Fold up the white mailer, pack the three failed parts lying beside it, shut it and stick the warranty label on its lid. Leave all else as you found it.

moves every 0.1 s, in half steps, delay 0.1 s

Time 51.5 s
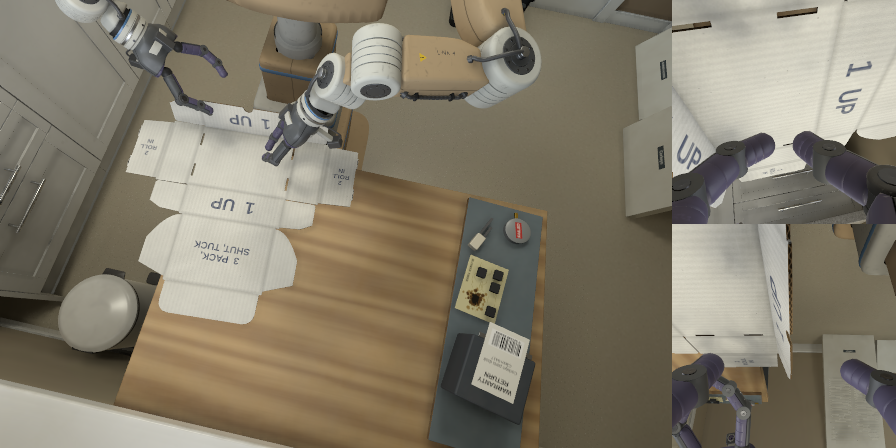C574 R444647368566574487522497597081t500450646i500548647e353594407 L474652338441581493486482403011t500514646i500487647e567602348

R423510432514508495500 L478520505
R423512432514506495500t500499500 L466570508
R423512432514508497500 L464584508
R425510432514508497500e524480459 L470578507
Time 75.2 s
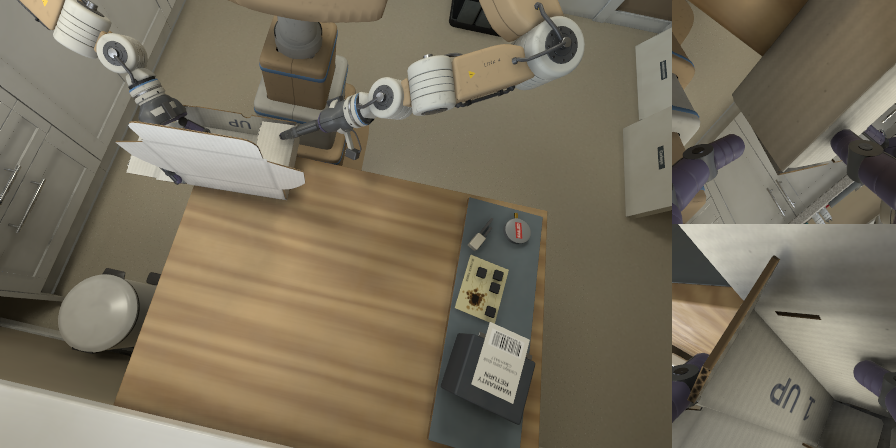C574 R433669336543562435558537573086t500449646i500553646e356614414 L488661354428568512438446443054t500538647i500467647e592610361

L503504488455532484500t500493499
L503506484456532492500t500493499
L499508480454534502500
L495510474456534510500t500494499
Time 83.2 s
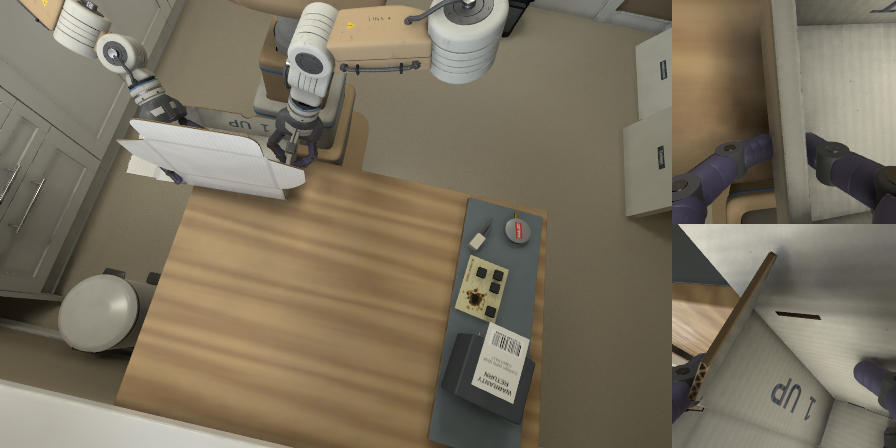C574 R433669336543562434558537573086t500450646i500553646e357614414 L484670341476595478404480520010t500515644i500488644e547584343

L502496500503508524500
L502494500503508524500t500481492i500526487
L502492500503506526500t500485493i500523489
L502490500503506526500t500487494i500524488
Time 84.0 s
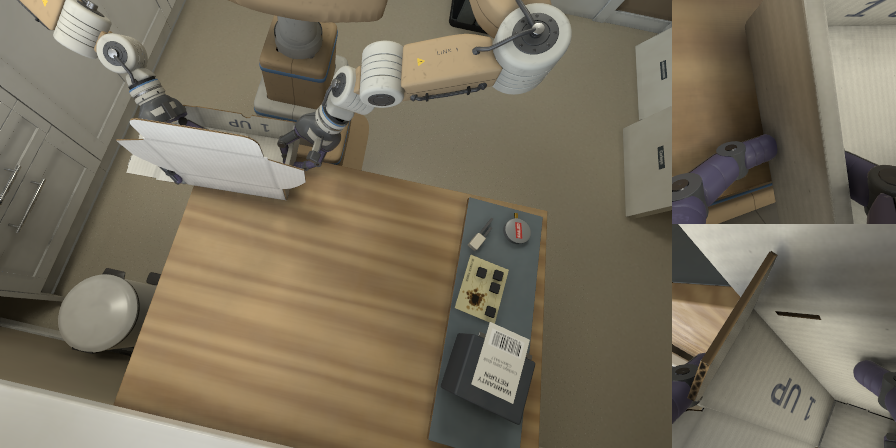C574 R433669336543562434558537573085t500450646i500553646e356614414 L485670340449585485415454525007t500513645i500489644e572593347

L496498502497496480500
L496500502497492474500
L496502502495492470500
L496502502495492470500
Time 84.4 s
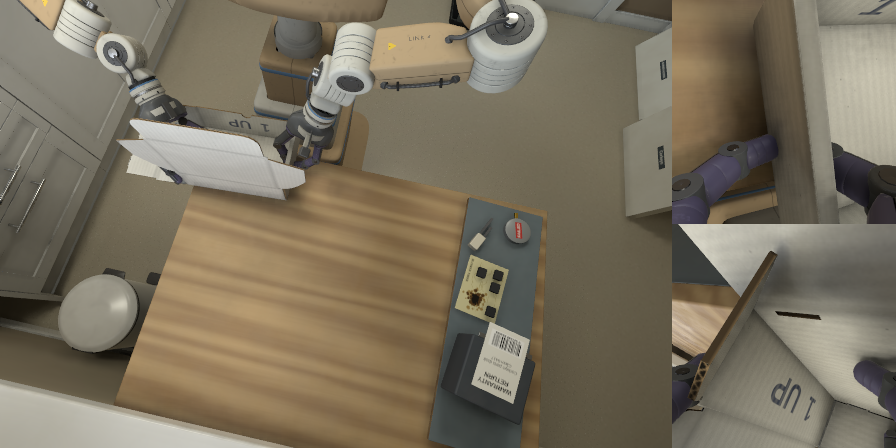C574 R433669336543562434558537573085t500450646i500553646e356614414 L484671340465592481408469523005t500511644i500490644e561589344

L498504502497492470500
L498508502497492472500
L500508502497494484500
L502506502498498494500
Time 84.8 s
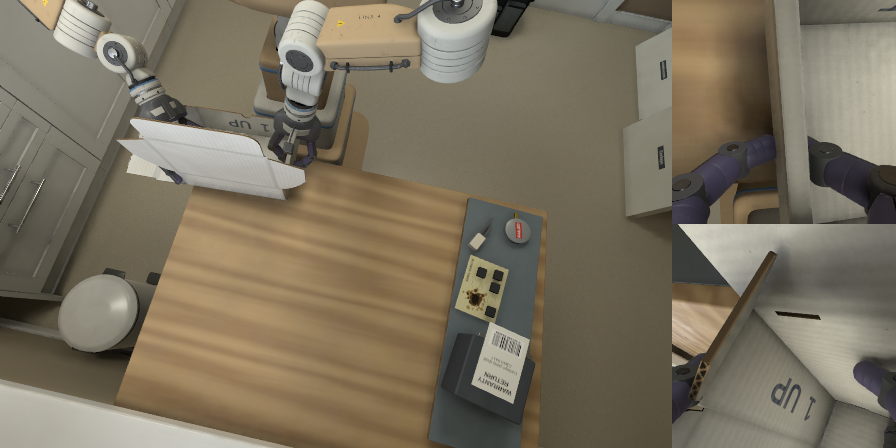C574 R433669336543562434558537573085t500450646i500552646e356614414 L484671340484596476402489518003t500510643i500490644e543584344

Lt500487494i500525487
hold
L504506502502500500500
L504504502502502510500
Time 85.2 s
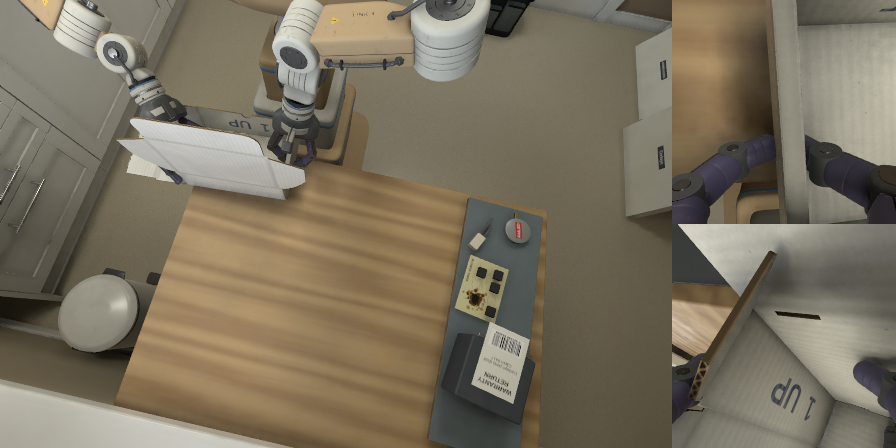C574 R433669336543562434558537573085t500450646i500552646e356614414 L484671340485596476402489518003t500510643i500490644e541583344

L504502502503504518500
L504510502502502504500
L500518502499496486500
L500516502497496484500
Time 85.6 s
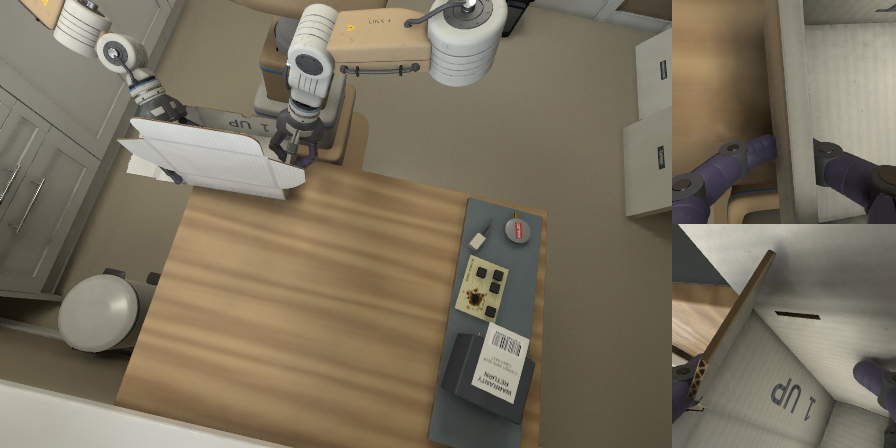C574 R433669336543562434558537573085t500450646i500552646e356614414 L484671340480595477403485519003t500510643i500490643e546585343

L500514502
L502514502
hold
hold
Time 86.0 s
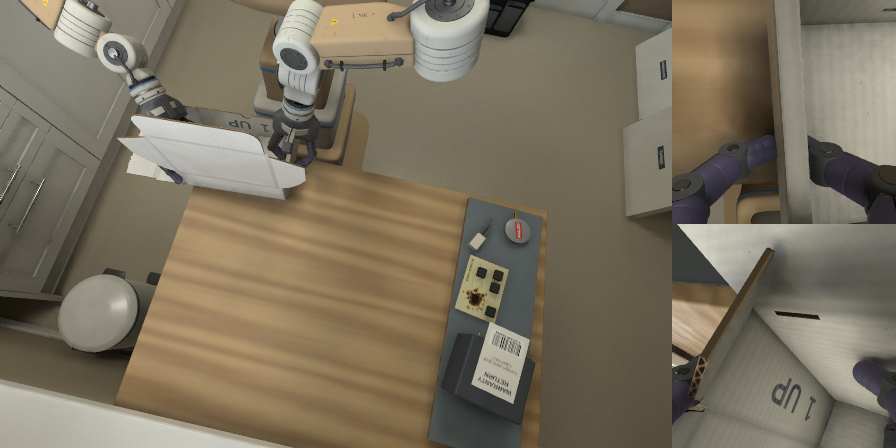C574 R433669336543562434558537573085t500451646i500552646e357614414 L484671340485596475402490518003t500510643i500491643e541584344

hold
L504502502502502504500t500489495i500519491
L504490502504502510500t500496498i500508497
L504488502505502514500t500501500i500499500
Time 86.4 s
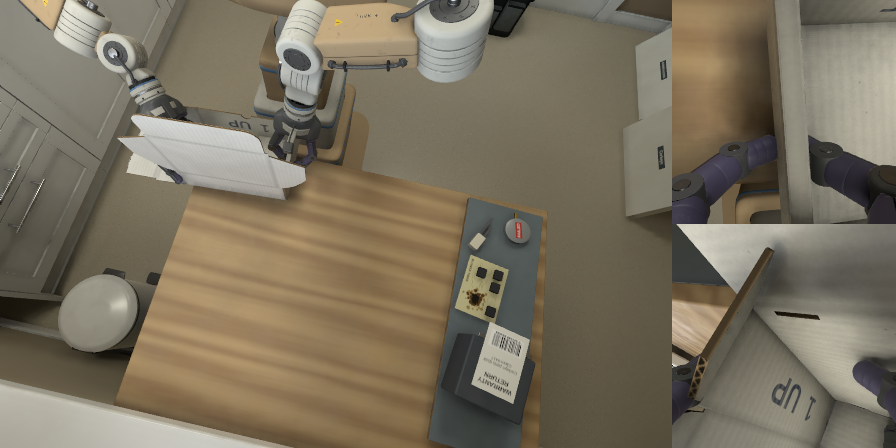C574 R433669336543562434558537573084t500451646i500552646e357614414 L484671340483596476403487519004t500511643i500491644e542584344

L504486502503504514500t500502500i500498500
L504484502501504512500
L504486500500502508500
L502490500500502504500t500500499i500501499
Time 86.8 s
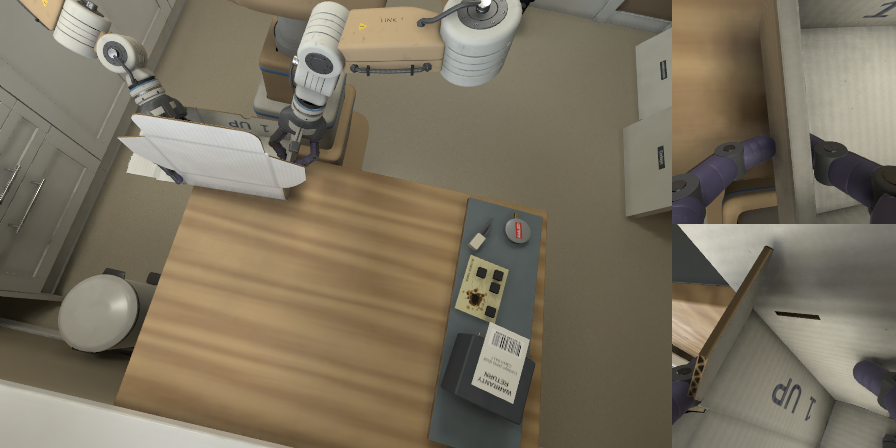C574 R433669336543562435558537573084t500451646i500552646e356614414 L484668340474594478405478521010t500514644i500487644e550584343

hold
hold
Li500502499
hold
Li500502499
L502500500
Lt500499500
Li500502499
L502500502
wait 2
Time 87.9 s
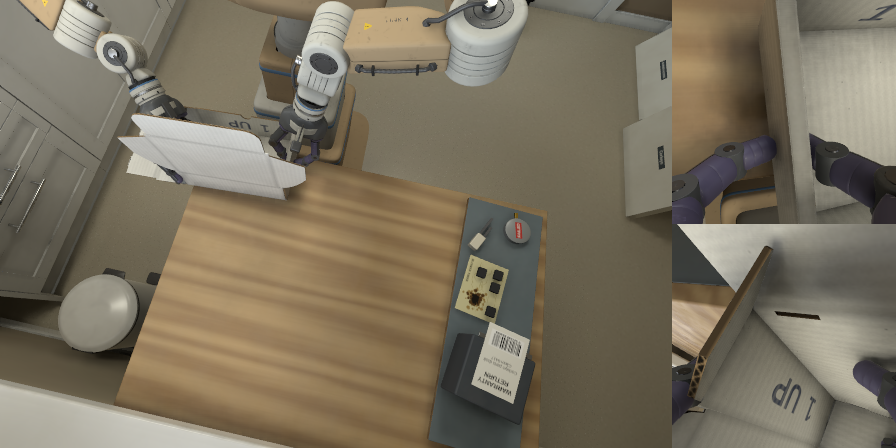C574 R433669336543562435558537573084t500451646i500552646e356614414 L484668340473594479405477522009t500514643i500488643e552584343

L502468500e502470498
L500436498500500504500
L502422500503504516500t500498500
L506426500505506528500t500499500
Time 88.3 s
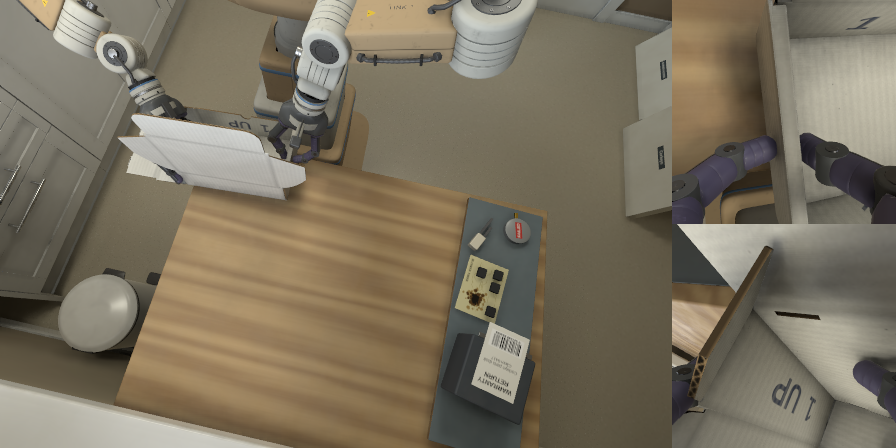C574 R433669336543562435558537573084t500451646i500552646e356614414 L484662340471593479405476522009t500514643i500488643e553579343

L515444489510504534500
L529462477516500535500t500504501i500496502
L538480468518494533500t500505502i500494503
L546492462520492533500t500506502i500493503
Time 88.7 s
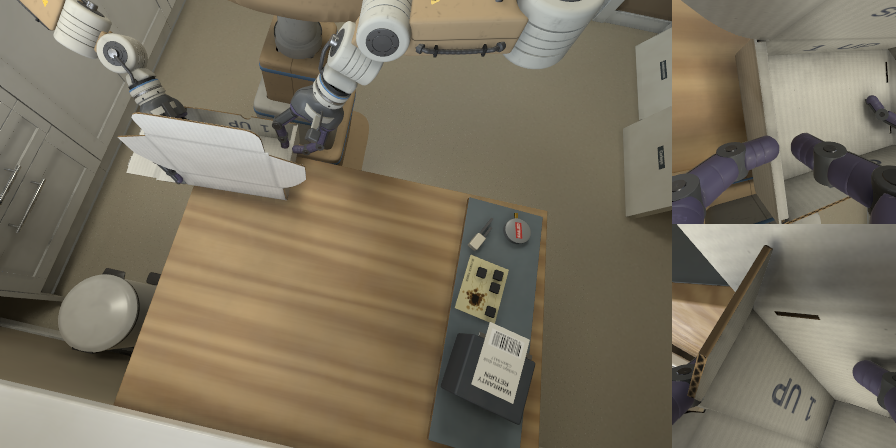C574 R433669336543562434558537573084t500451646i500552646e356614414 L487649338451586486414454521008t500513643i500489643e574579347

L548496460520490533500i500495502
L548496460520490533500
L548496462520490533500t500501501i500498501
L544496458518492531500
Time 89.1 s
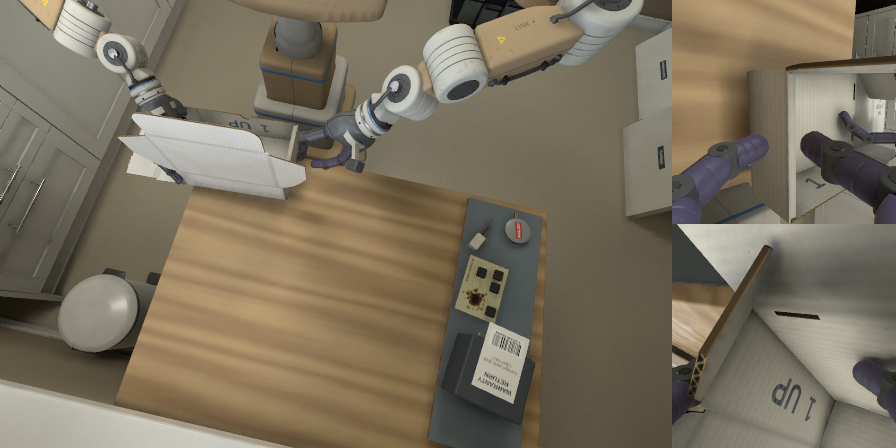C574 R433669336543562435558537573084t500451646i500552646e356614414 L496648330432573493427433507020t500519645i500482646e593587356

L531500440511498527500
L512502425507506524500
L487502433503508518500
L468502456501506512500
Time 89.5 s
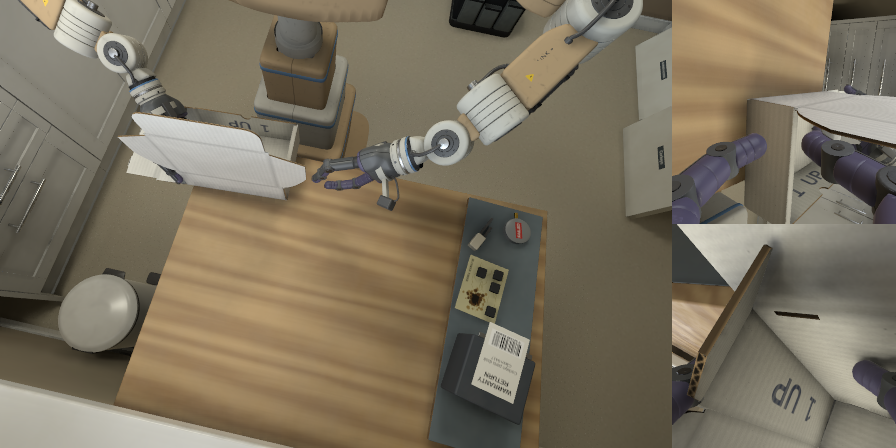C574 R433669336543562435558537573084t500451646i500552646e356614414 L502647317418558499442418499022t500519646i500481647e596592359

L459498490
L463496524500500502500
L480496547502494502500
L497494556506486502500
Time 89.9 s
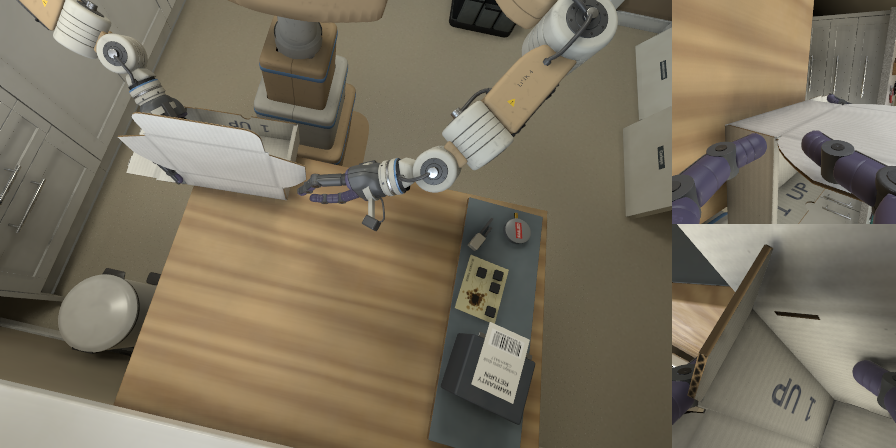C574 R433669336543562435558537573084t500451646i500552646e356614414 L495647313415553502447415500022t500519646i500481647e590594355

L503494562510482502500
L499494562512482501500t500501500e535502528
L489494563514482501500e523500519
L477494559514482501500
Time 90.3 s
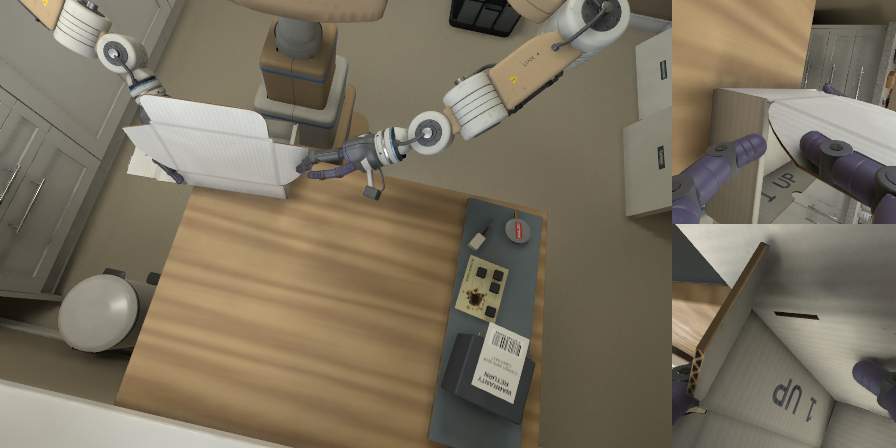C574 R433669336543563435558537573083t500452646i500552646e356614414 L495647325415553495448415488020t500518646i500481647e598596361

L460496550514480501500
L450496536512480501500t500503500
L441496521512482501500
L438498505510486502500t500503501
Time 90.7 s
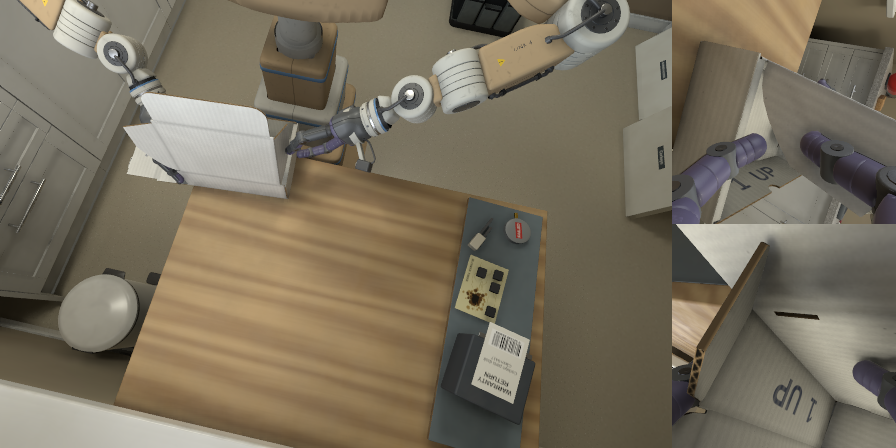C574 R433669336543563435557537573083t500452646i500552646e356614414 L488646335416553487452417472021t500519646i500481647e598598362

L441500487506492500500
L447502473
L456502460
L466502454
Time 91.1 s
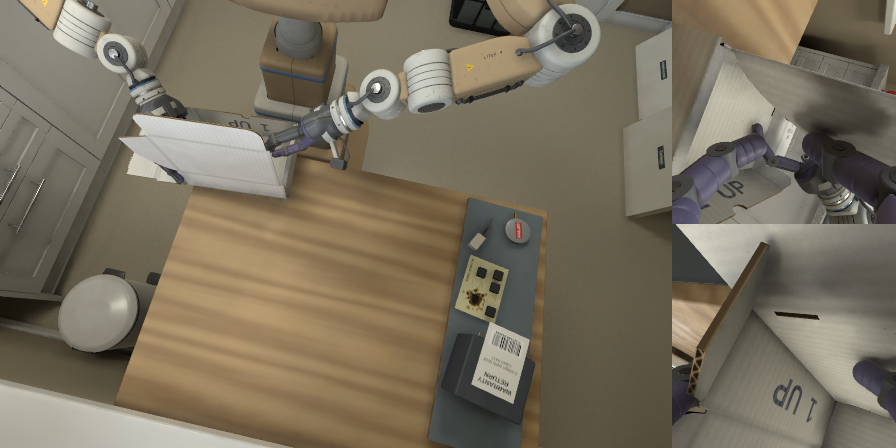C574 R433669336543563435557537573083t500452646i500552646e356614414 L476646333417553484455418465022t500520646i500481647e588600355

L475504445
L483506447
L490506466
L495502488
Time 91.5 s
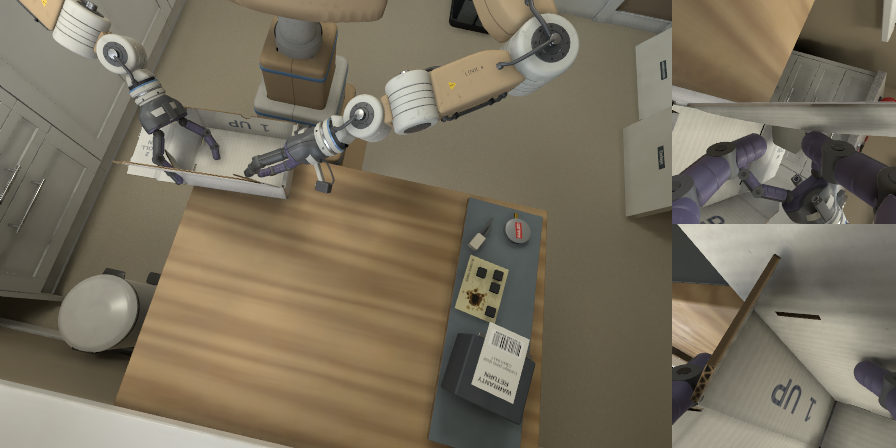C574 R433669336543563435557536573086t500450646i500553646e357614413 L470647322417553484454418465021t500519646i500481647e580601351

L498500498500498500500
Lt500503502
L500498504t500504502
L510492534
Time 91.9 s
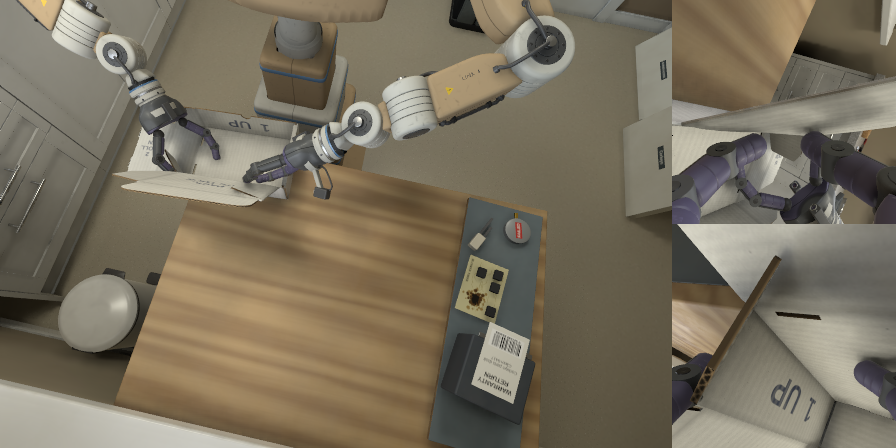C574 R433669336543563435557536574086t500450646i500553646e356614413 L470648320417553484455418465021t500519646i500481647e580601351

L521484567e537492514
L530482589e549492522
L531486593498502498500t500501500e541496522
L514494579492510490500t500500499e512492505
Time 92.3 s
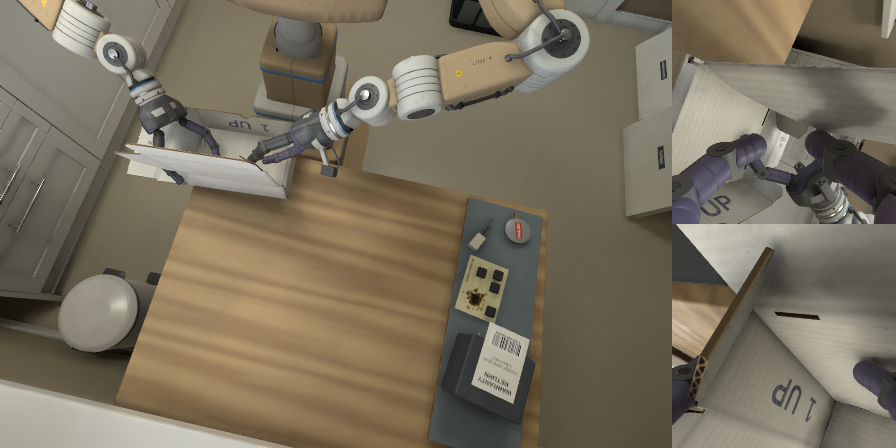C574 R433669336543563435557536573084t500451646i500552646e356614414 L473645332417553483455418465024t500522647i500481647e586600354

L495502560485520483500t500498499e479482485
L478506535479526475500
L469508516477528471500
L462510506475528471500t500499500
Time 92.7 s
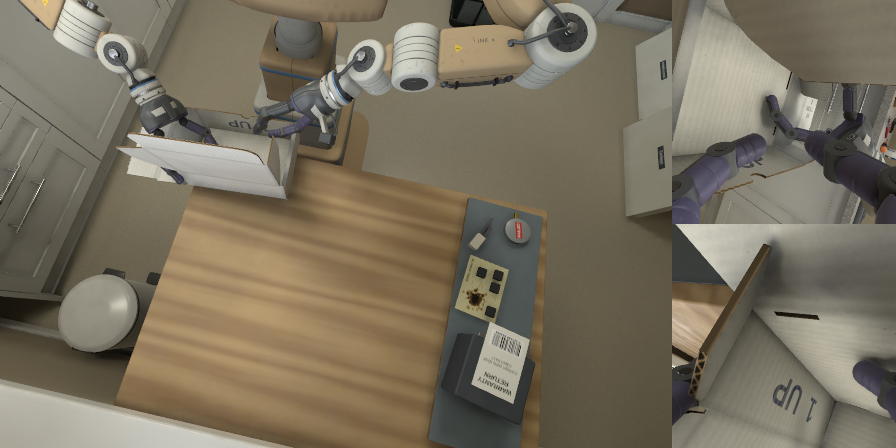C574 R433669336543563435558537573083t500452646i500552646e356614414 L473646345422561487442421480023t500521646i500481647e583597352

L462510506475528471500
L462508506474528469500
L464510508474528469500
L464514508475528471500
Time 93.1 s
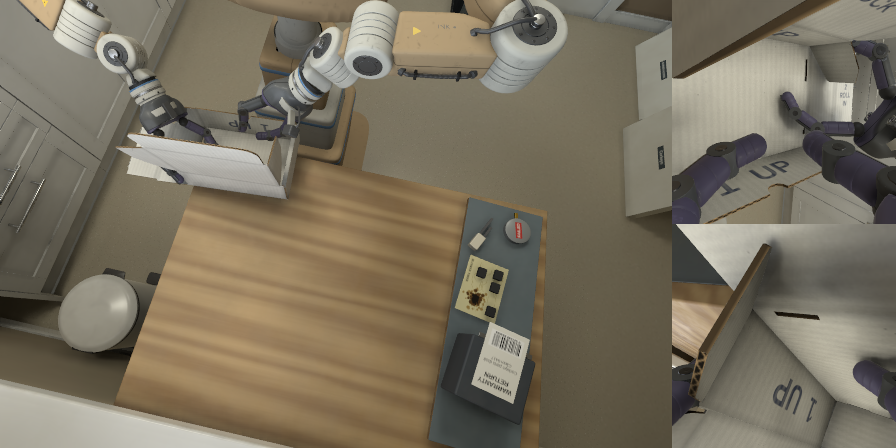C574 R433669336543563435558537573083t500452646i500552646e357614414 L465649346434574490425434508022t500520646i500481647e565589345

L468520506477524475500
L480530503485516485500
L492536502494508492500
L498540502
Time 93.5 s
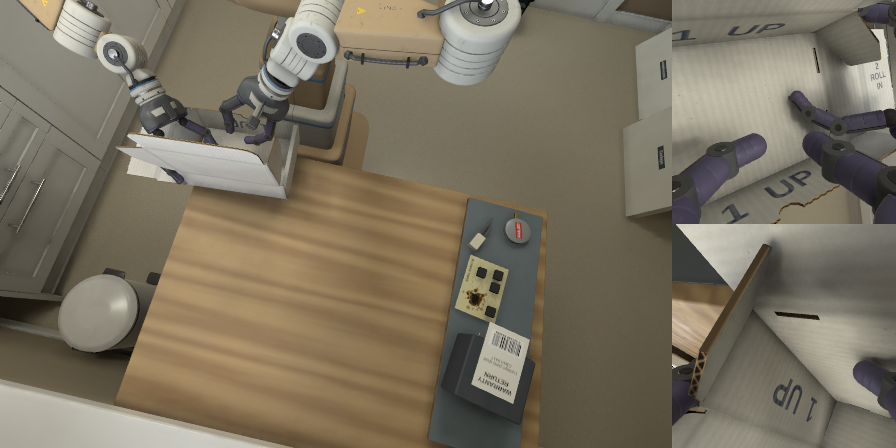C574 R433669336543562435558537573083t500452646i500552646e357614414 L459654347446583488418452531022t500520646i500481647e549584343

L500542502
L502542502
L502542500
L502538502
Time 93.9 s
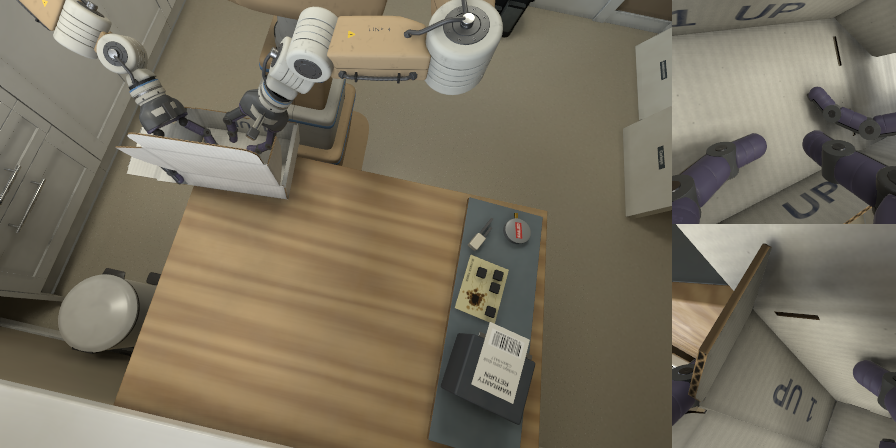C574 R433669336543562435558537573083t500452646i500552646e357614414 L459663347447584488418453532022t500520646i500481647e547590344

L502534502
L502526500
L502522500
L502520500
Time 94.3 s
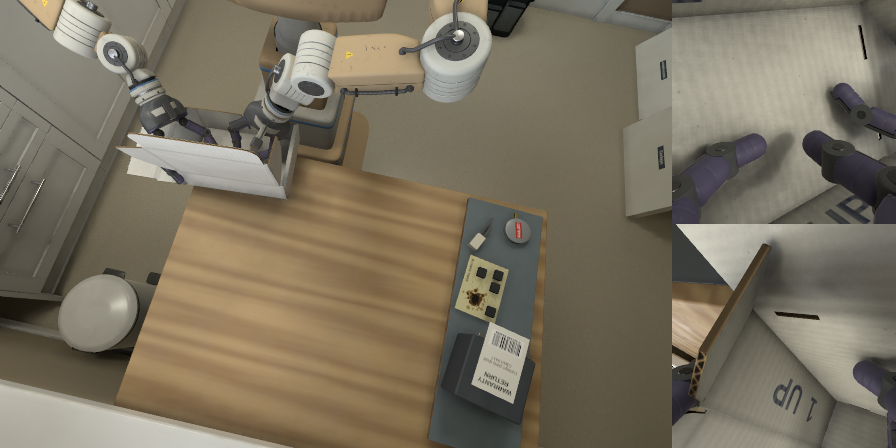C574 R433669336543562435558537573083t500452646i500552646e357614414 L459671347447584488418453532021t500520646i500482646e547596344

L500524502i500495502
L498520504i500491504
Li500487506
Li500483508
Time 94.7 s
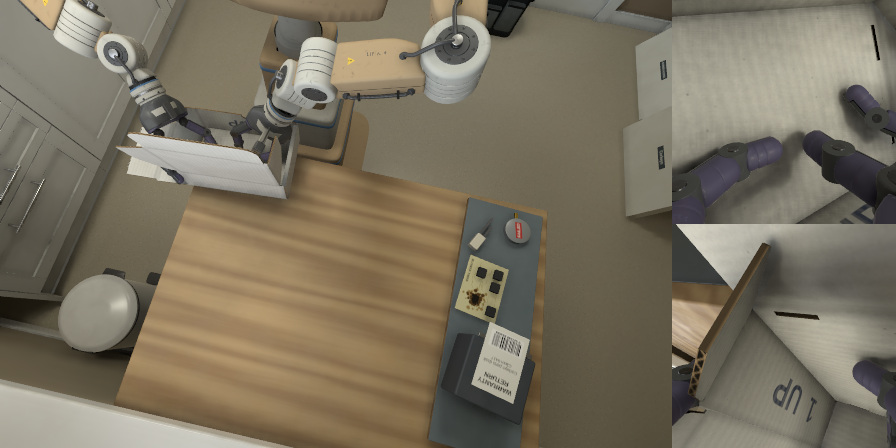C574 R433669336543563435558537573083t500452646i500552646e357614414 L459673346447584487418453532012t500520646i500492641e548597345

Li500481508
R496524504t500505500i500503501 Li500478509
R494516502t500502500i500501500 Li500476509
R492506502t500499500 Li500474510
R488494501t500497500i500503500 Li500472510
R478484501t500495500i500506500 Li500470510
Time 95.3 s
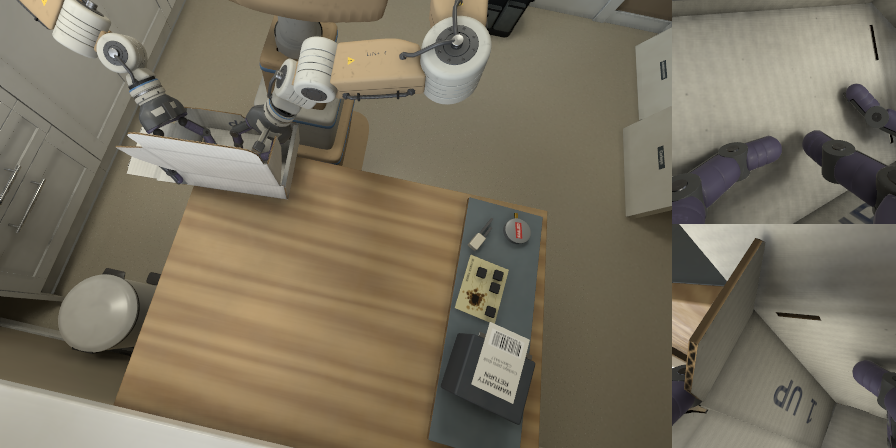C574 R433668336542563435557537573084t500451646i500552646e356614413 L459673346447584487418453532013t500520646i500491642e547597345

R456474506t500486500i500513500 Li500468509
R435472513i500509501 Li500466508
R425474518502500498500 Li500465508
R431474521508500494500 Li500464507
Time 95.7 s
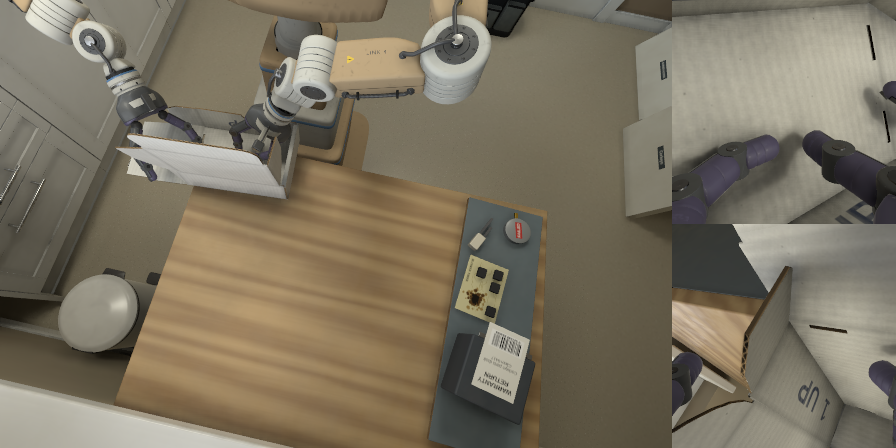C574 R422664338540564434556540573109t500438646i500563646e352609418 L459672347447584487418453532014t500520646i500489644e547597345

R451474528513502487500i500499500 Li500463507
R470476538521504481500 Li500462506
R478474539523504477500 Li500461506
R480474541525504477500 Li500461506
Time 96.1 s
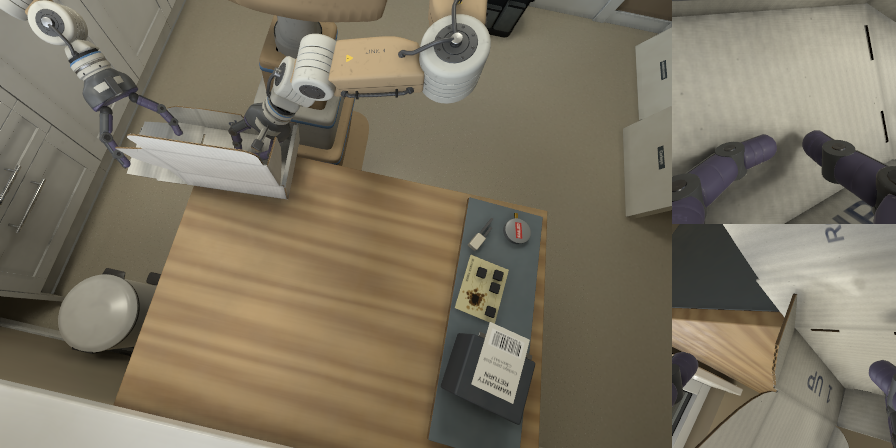C574 R412659344546566441561525575109t500437646i500563647e346601427 L459672347447584487418453532016t500520646i500487645e547597345

R482474541525504477500 Li500460506
R484476537523504479500 Li500459505
R489484523513502485500
Li500458505
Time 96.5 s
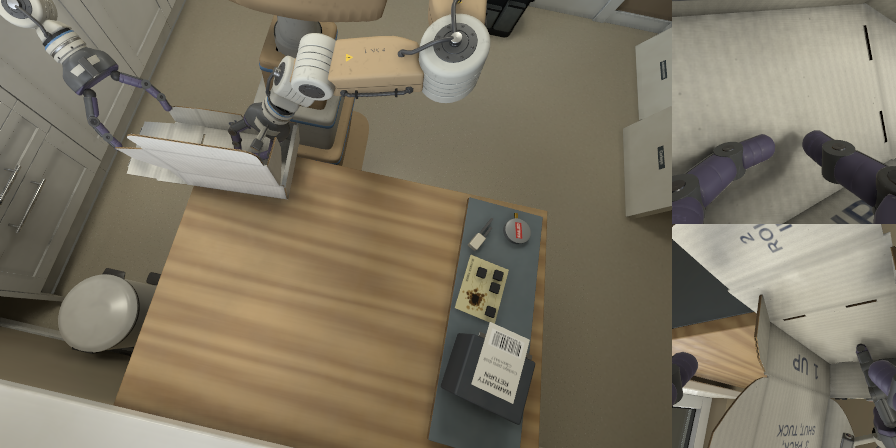C574 R408654353555567450566502575109t500437646i500563647e343595434 L459672347447584487418453532017t500520646i500486645e547596345

R502498500502498500500 Li500458505
Li500457504
hold
Li500456504
